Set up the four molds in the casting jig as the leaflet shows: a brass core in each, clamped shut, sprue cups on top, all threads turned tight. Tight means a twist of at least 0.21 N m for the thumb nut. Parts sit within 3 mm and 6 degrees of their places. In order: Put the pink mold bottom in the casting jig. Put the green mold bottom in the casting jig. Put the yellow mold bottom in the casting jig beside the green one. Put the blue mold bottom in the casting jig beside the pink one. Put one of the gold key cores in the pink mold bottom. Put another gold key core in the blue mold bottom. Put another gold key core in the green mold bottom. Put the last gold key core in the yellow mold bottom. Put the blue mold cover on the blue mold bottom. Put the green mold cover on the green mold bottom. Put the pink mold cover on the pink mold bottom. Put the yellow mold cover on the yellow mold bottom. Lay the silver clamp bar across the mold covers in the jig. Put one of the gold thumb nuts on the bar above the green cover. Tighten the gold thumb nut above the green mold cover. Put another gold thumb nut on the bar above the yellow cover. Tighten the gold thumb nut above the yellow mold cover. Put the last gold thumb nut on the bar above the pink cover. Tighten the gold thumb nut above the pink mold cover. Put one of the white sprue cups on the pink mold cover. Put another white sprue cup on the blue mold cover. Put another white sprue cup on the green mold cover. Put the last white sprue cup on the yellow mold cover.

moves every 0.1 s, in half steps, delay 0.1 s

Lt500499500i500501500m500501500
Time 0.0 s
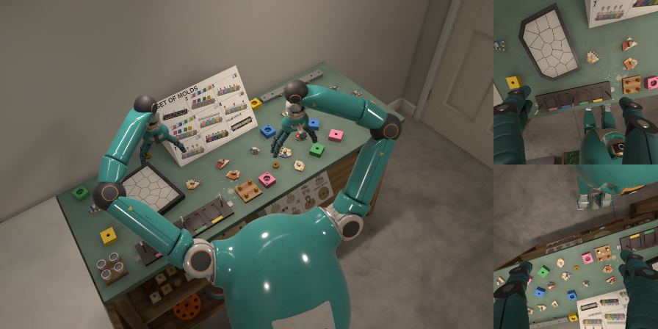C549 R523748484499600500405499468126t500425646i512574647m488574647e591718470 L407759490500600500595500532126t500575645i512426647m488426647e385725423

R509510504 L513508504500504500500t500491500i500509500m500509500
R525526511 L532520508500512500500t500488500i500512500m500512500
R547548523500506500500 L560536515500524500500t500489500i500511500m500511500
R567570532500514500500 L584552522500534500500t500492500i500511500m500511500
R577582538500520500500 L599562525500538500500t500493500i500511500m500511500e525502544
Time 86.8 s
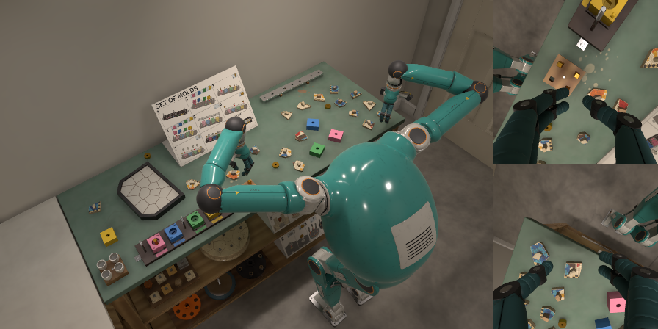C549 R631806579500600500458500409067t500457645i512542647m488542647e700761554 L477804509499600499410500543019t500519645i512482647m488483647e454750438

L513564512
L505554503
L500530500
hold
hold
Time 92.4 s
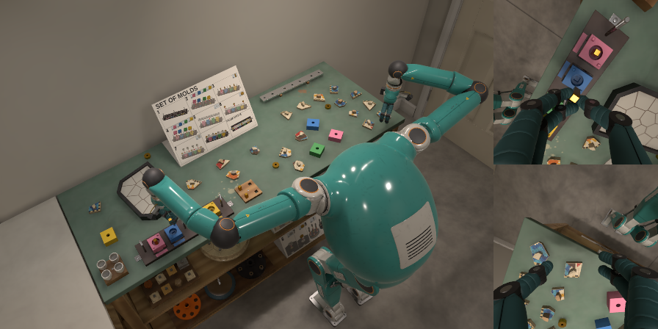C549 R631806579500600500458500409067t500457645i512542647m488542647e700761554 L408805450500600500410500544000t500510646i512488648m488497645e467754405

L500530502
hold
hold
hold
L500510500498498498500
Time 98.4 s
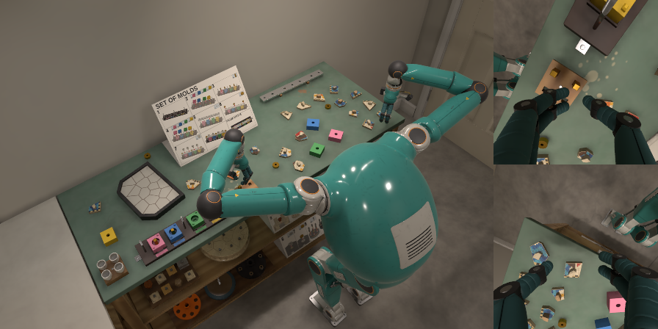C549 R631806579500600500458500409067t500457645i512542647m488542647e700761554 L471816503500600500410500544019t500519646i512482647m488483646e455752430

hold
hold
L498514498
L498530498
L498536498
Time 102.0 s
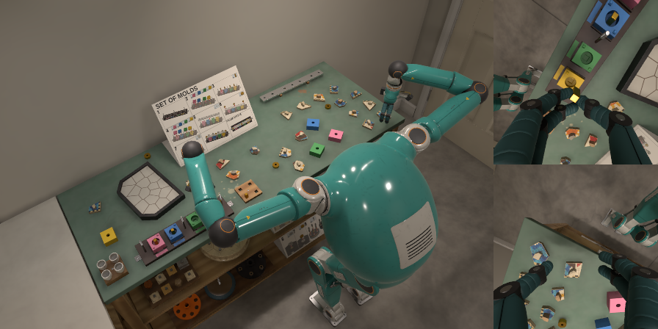C549 R631806579500600500458500409067t500457645i512542647m488542647e700761554 L434798470500600500410500544000t500510645i512488648m488497645e467754404

L453548460
L478556482
L493554495
L500532500
hold
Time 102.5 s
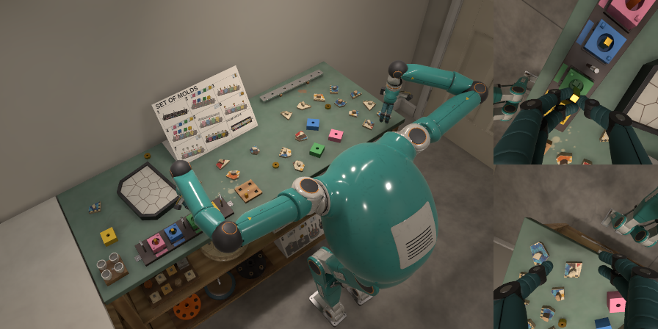C549 R631806579500600500458500409067t500457645i512542647m488542647e700761554 L428810464500600500410500544000t500510645i512488648m488497645e469754402

L502500502
hold
hold
L500500500
L498506500500498498500
L496516501497496496500
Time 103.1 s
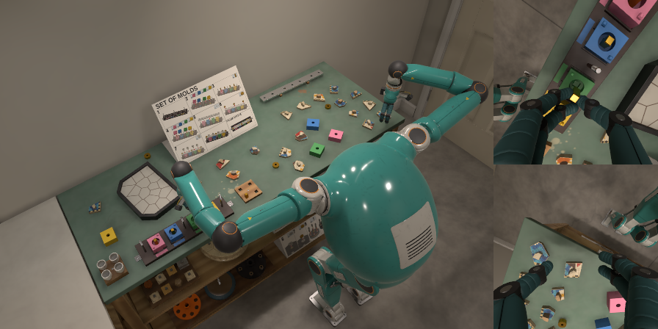C549 R631806579500600500458500409067t500457645i512542647m488542647e700761554 L428811464500600500410500544000t500510645i512488648m488497645e469754402

L496524501497496496500t500494498i500511496
L498526500497496496500e493508505
L500520500498496498500
L500510500
hold
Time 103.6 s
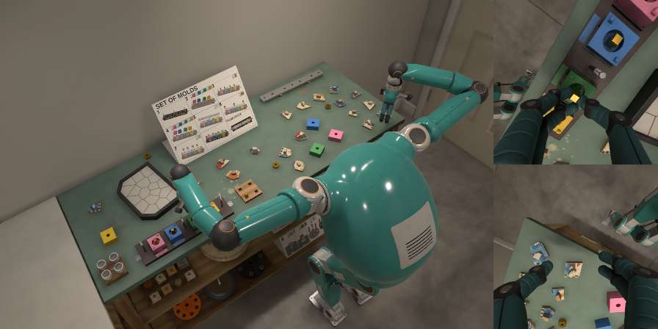C549 R631806579500600500458500409067t500457645i512542647m488542647e700761554 L427816464502600497409503541000t500510646i512488648m488497645e467755404

hold
hold
L498500500
L498502502
hold
L500504500
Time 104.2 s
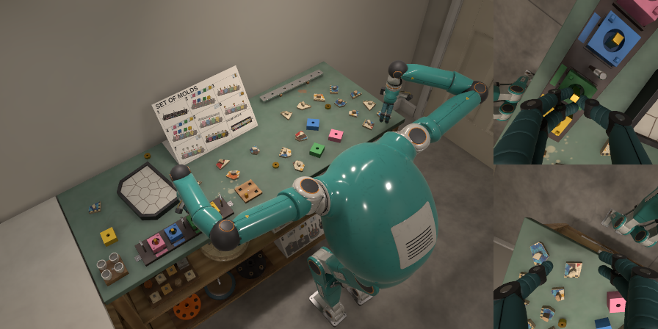C549 R631806579500600500458500409067t500457645i512542647m488542647e700761554 L427817465502600497409503541000t500510646i512488648m488497645e467755404

L500506500
L500506500500502498500
L500504500500504500500
L500504500500506500500
L500504500500508500500
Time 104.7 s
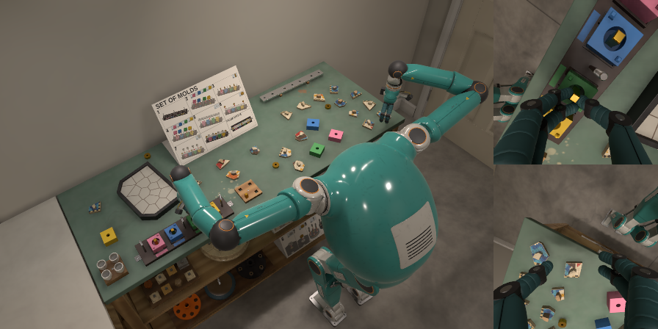C549 R631806579500600500458500409067t500457645i512542647m488542647e700761554 L427818465503600497410504543000t500510646i512488648m488497645e467755404

L500504500500508500500
hold
hold
Lt500496498i500509496
Lt500499499i500503499
Lt500501500i500499500m500499500
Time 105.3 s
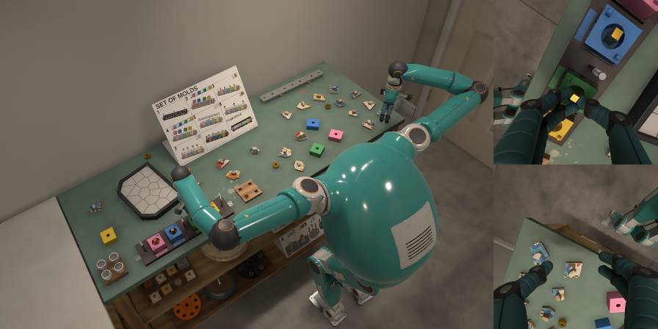C549 R631806579500600500458500409067t500457645i512542647m488542647e700761554 L427819465503600497411504546000t500510646i512488648m488497645e467755404

Lt500502500i500498500m500497500
Lt500503500i500497500m500496500
Lt500505500i500496499m500495500
Lt500509500i500494499m500490501
Lt500509500i500497499m500490502
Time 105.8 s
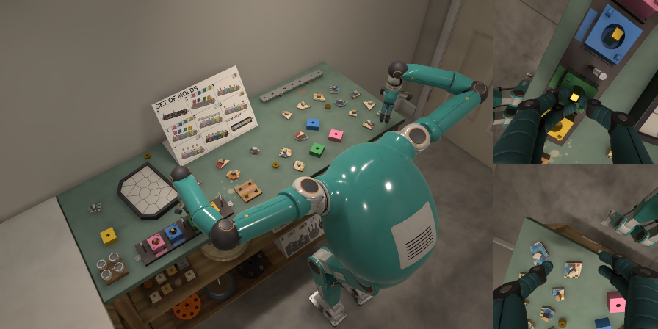C549 R631806579500600500458500409067t500457645i512542647m488542647e700761554 L427819465503600497411504546008t500514645i512484647m488493645e467755404

Lt500507500m500492502
Lt500504500m500495501
Li500501500
hold
Lt500500501
Lt500499500
hold
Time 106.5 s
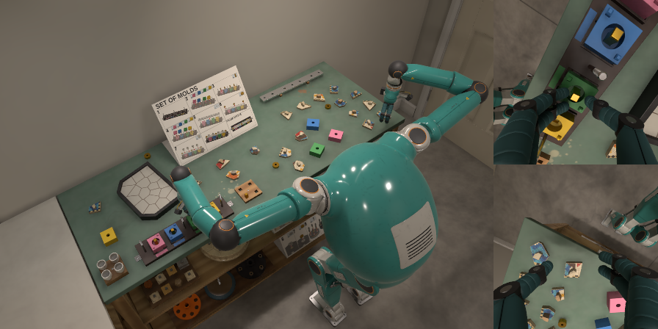C549 R631806579500600500458500409067t500457645i512542647m488542647e700761554 L427819465502600497411504546021t500521646i512483647m488483646e467755404

L500498500t500498500
L500480500
L502458502t500498500
L513444506
L529440515
L558452533500498500500
